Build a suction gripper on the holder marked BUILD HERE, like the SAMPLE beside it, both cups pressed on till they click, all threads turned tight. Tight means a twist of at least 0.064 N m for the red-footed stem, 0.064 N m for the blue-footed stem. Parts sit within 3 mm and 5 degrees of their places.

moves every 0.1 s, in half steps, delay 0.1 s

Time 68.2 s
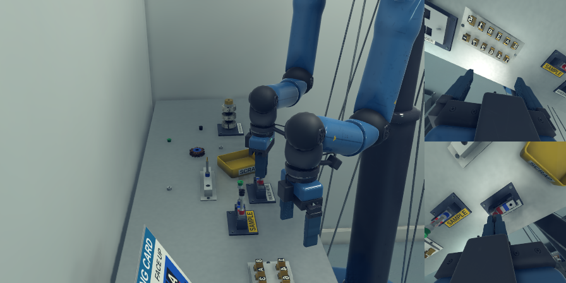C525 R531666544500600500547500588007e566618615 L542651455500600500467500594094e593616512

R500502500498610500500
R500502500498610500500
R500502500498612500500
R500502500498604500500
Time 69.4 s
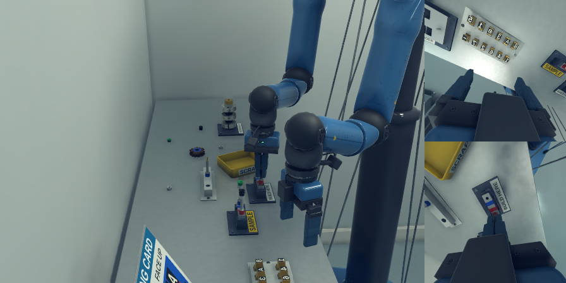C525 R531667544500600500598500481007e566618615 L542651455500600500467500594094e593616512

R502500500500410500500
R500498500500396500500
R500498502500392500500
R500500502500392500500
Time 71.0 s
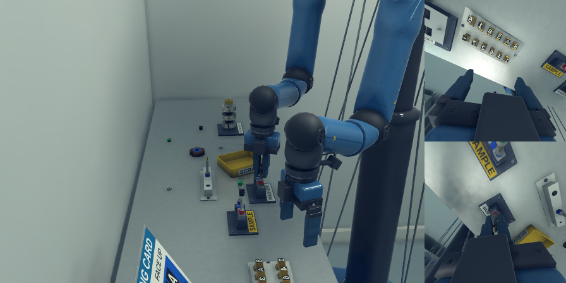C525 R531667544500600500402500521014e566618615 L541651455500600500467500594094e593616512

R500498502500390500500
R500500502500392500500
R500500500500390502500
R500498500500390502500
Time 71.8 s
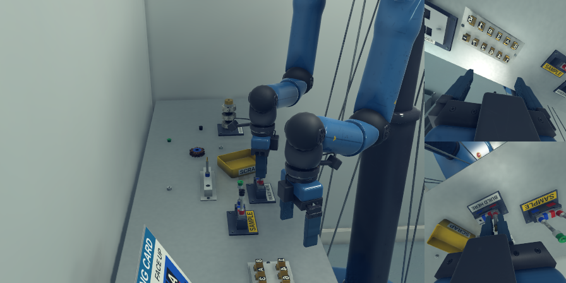C525 R531666544500600500487500401014e566618615 L542651455500600500467500594094e593616512

R500500500500392500500
R500498500500398500500
R500498500500436500500
R500500500500478500500
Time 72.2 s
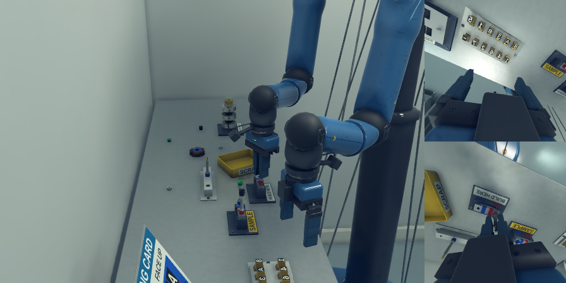C525 R531666544500600499563500422014e566618615 L542651455500600500467500594094e593616512

hold
hold
R500500502500506500486
R502500502500516500500
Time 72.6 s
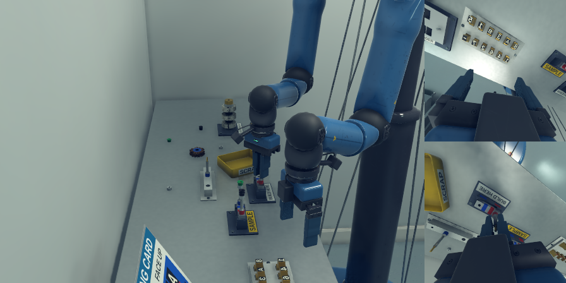C525 R531666544500600500570500429014e566618615 L542651455500600500467500594094e593616512

R502498500500542500500
R500498500500568500500
R500500500500588500500
R500500500500602500500
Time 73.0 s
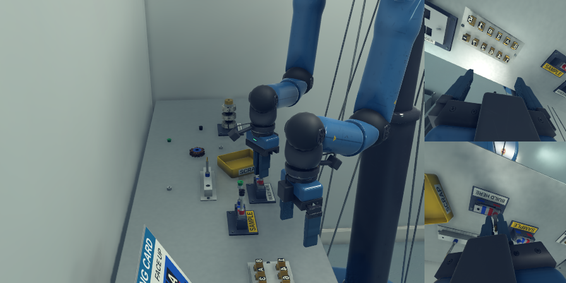C525 R531666544500600499545500411014e566618615 L542651455500600500467500594094e593616512

R500500500500608500500
R500500500500610500500
R500500500500610500500
R500500500500610500500
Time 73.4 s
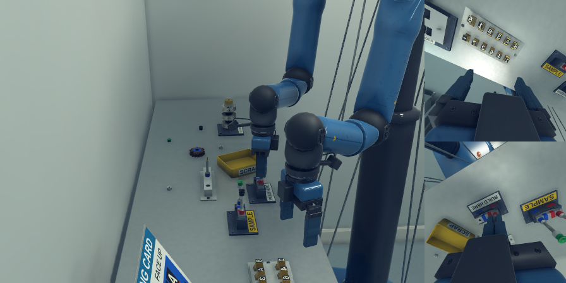C525 R531666544500600500468500405007e566618615 L542651455500600500467500594094e593616512

R500500500500610498500
R500500500500608498500
R500500500500608500500
R502500500500610500500
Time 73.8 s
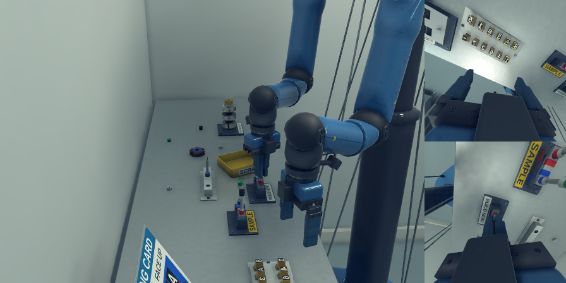C525 R531666544500600500409500459007e566618615 L542651455500600500467500594094e593616512

R502500502498610500500
R500500502498610500500
R500502500500610500500
R500502500500610500500
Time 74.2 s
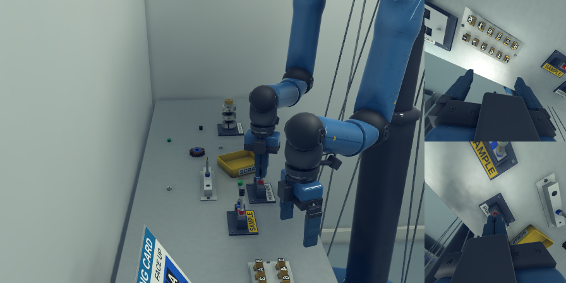C525 R531666544500600500408500540007e566618615 L542651455500600500467500594094e593616512

R500500500498608500500
R500500500498608500500
R500502500500610498500
R500502500500610500500
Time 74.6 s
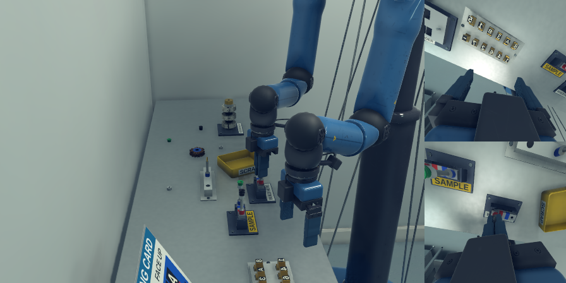C525 R531666544500600500467500594007e566618615 L541651455500600500467500594094e593616512

R500500500498610500500
R500502500498610500500
R500502500500610500500
R500502500500610500500
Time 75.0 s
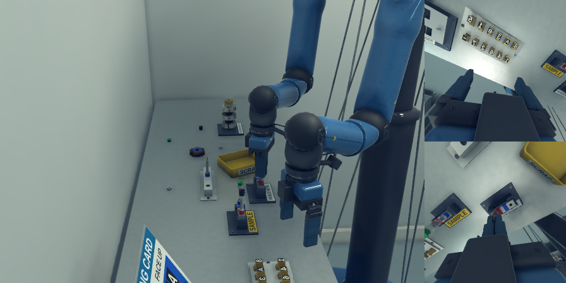C525 R531667544500600500547500588007e566618615 L542651455500600500467500594094e593616512

R500502500500608500500
R500502500500608500500
R500502500500610500500
R500502500500602500500
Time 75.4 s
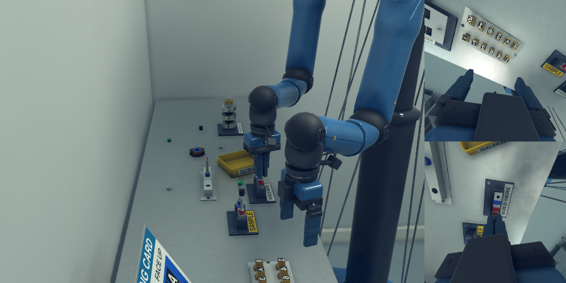C525 R531667544500600500597500525007e566618615 L542651455500600500467500594094e593616512

R500502500500564500500
hold
R500502500500504500500
hold
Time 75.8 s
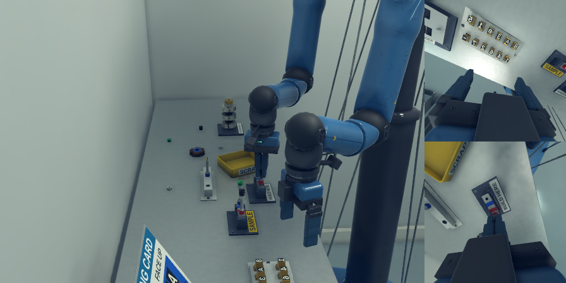C525 R531667544500600500597500476007e566618615 L542651455500600500467500594094e593616512

hold
R500502500500492500510
R500502500500482500507
R500502500500458500500
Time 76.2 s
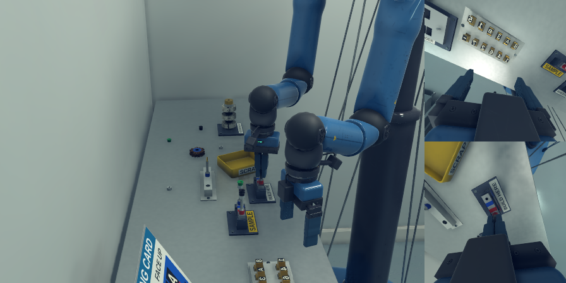C525 R531667544500600500597500477007e566618615 L542651455500600500467500594094e593616512

R500502500500432500500
R500500500500408500500
R500498500500396500500
R500498500500392500500
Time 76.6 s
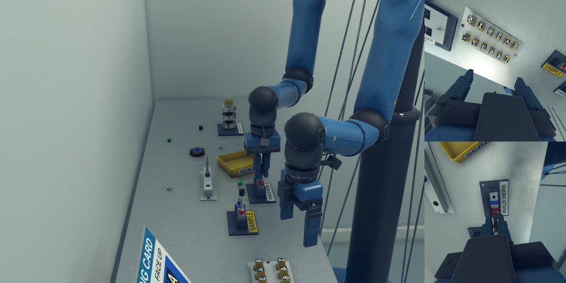C525 R531667544500600500597500524014e566618615 L541651455500600500467500594094e593616512

R500498500500390500500
R500500500500390500500
R500500500500392500500
R500498500500392500500
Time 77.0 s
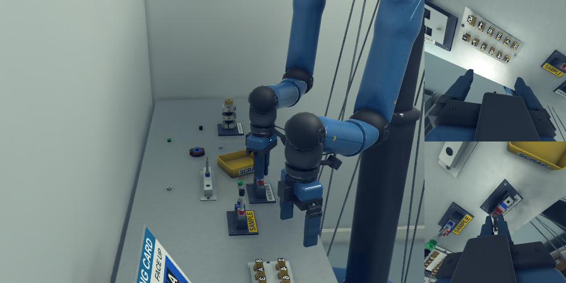C525 R531667544500600500557500582014e566618615 L542651455500600500467500594094e593616512

R500498500500390500500
R500500500500390500500
R500500500500390500500
R502498500500390500500
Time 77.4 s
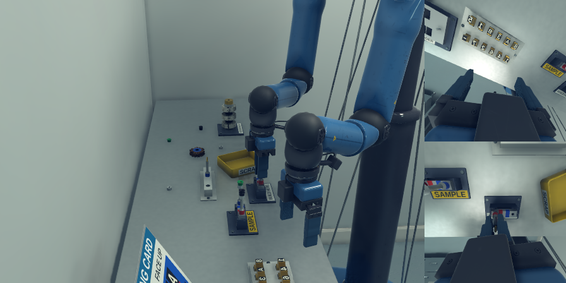C525 R531667544500600500468500595014e566618615 L541651455500600500467500594094e593616512

R502498500500392500500
R500500500500390500500
R500500500500390500500
R500500500500390502500
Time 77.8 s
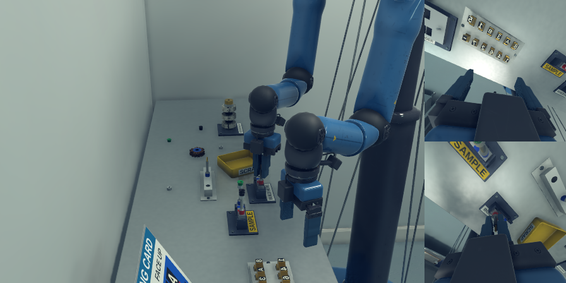C525 R531667544500600500409500541014e566618615 L542651455500600500467500594094e593616512

R500498500500390502500
R500498502500390500500
R500498500500392500500
R500500500500392500500
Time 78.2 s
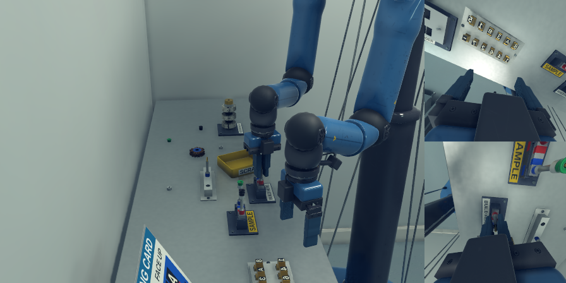C525 R531666544500600500405500470014e566618615 L542651455500600500467500594094e593616512

R500500500500390500500
R500500500500390500500
R500498500500392502500
R500498500500392502500
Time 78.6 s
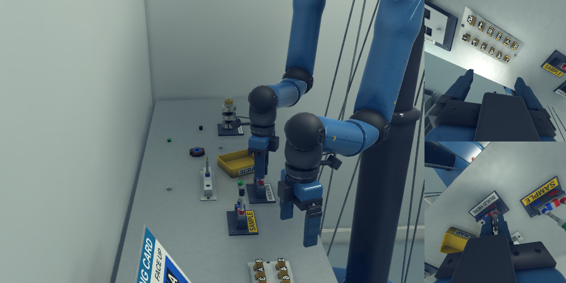C525 R531666544500600500467500406014e566618615 L542651455500600500467500594094e593616512

R502500502500390500500
R502500500500390500500
R500500500500398500500
R500498500500436500500
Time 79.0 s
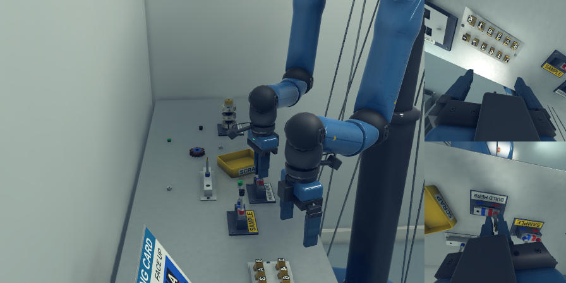C525 R531666544500600500547500412014e566618615 L542651455500600500467500594094e593616512

R500498500500478500500
R500500500
hold
R500500500500500500486
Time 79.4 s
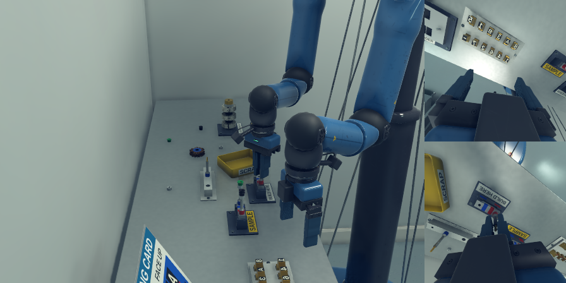C525 R531666544500600500570500428014e566618615 L542651455500600500467500594094e593616512

R500500500500506500500
R500500500500516500500
R500500502500540500500
R500498502500568500500
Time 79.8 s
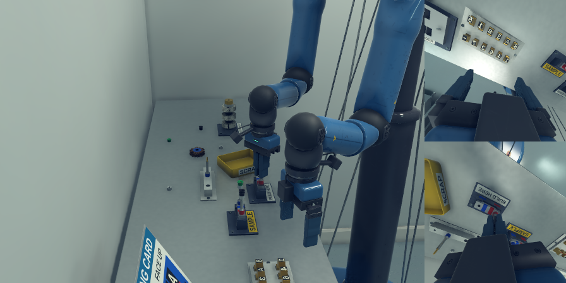C525 R531666544500600500566500425008e566618615 L542651455500600500467500594094e593616512

R500500500500590500500
R502500500500602500500
R502500500500608500500
R500500500500610500500
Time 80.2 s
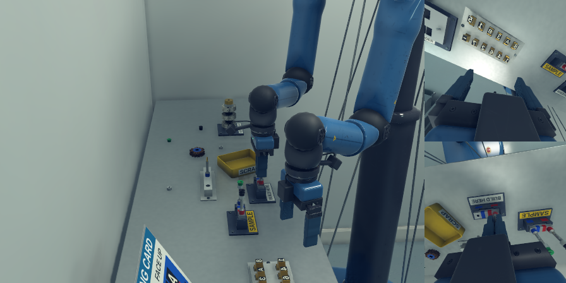C525 R531666544500600500499500400007e566618615 L541651455500600500467500594094e593616512

R500500500500610500500
R500500500500610500500
R500500500500608500500
R500500500500608500500
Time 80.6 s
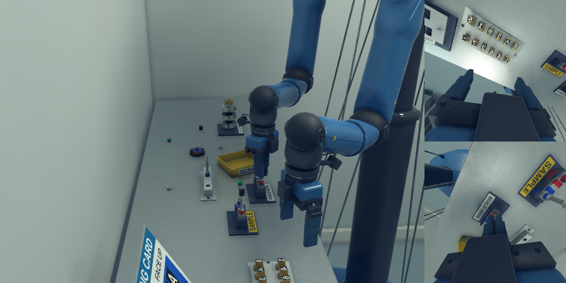C525 R531666544500600500425500434007e566618615 L542651455500600500467500594094e593616512

R500500500498610500500
R500500500498610500500
R500500500500610500500
R500500500500610498500
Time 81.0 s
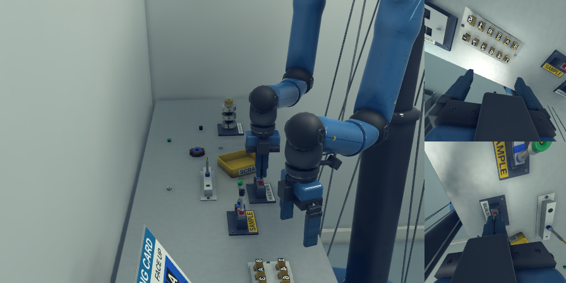C525 R531666544500600500400500510007e566618615 L542651455500600500467500594094e593616512

R500500500498610500500
R500500500500608500500
R500500500500608500500
R500500500498610500500
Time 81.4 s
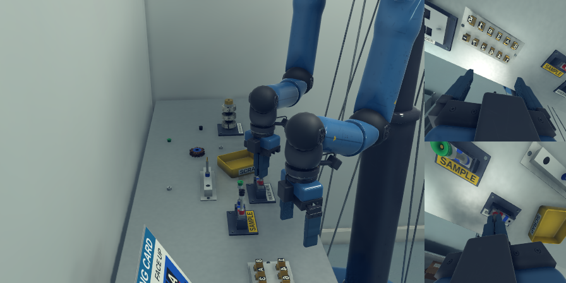C525 R531667544500600500440500580007e566618615 L542651455500600500467500594094e593616512

R500500500498610500500
R500500500500610500500
R500502500500610500500
R500500500500610500500
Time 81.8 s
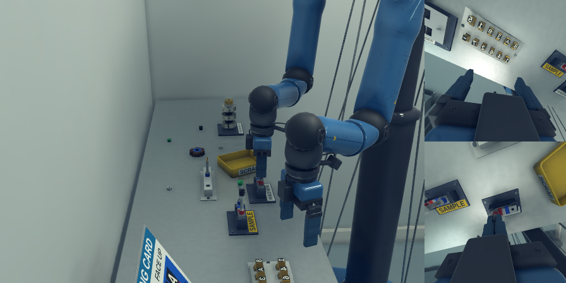C525 R531667544500600500518500598007e566618615 L542651455500600500467500594094e593616512

R500500500500610500500
R500502500500610500500
R500502500500610500500
R502502502500610500500
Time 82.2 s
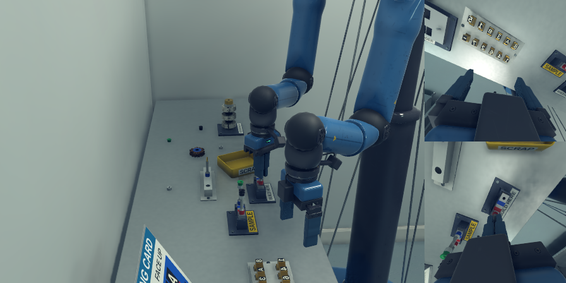C525 R531667544500600500585500553007e566618615 L542651455500600500467500594094e593616512

R502502502500608500500
R500502500500602500500
R500502500500564500500
hold
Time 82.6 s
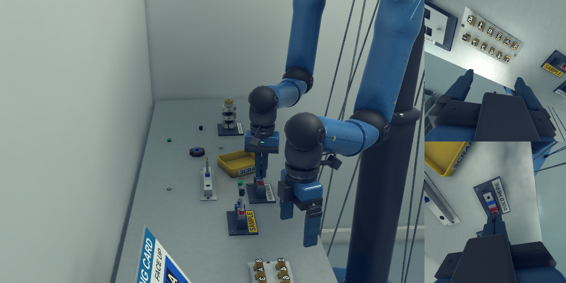C525 R531667544500600500598500480007e566618615 L542651455500600500467500594094e593616512

hold
R500502500500500500500
hold
R500502500500498500510
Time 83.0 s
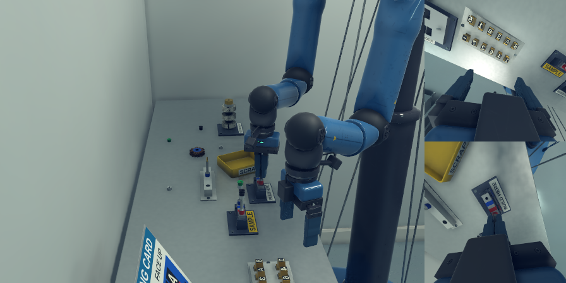C525 R531667544500600500597500475007e566618615 L542651455500600500467500594094e593616512

R502502500500494500507
R502502500500484500500
R500502500500458500500
R500500500500430500500
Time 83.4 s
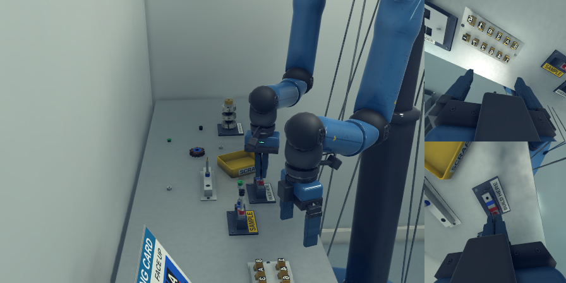C525 R531667544500600500599500484014e566618615 L542651455500600500467500594094e593616512

R500498500500408500500
R500498500500396500500
R500500502500392500500
R500500502500390500500
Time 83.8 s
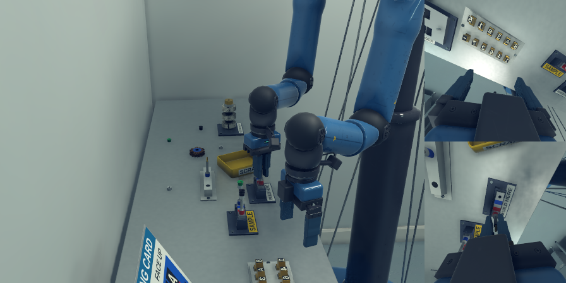C525 R531667544500600500585500552014e566618615 L542651455500600500467500594094e593616512

R500500500500390500500
R500498500500392500500
R502498500500392500500
R502500500500390500500
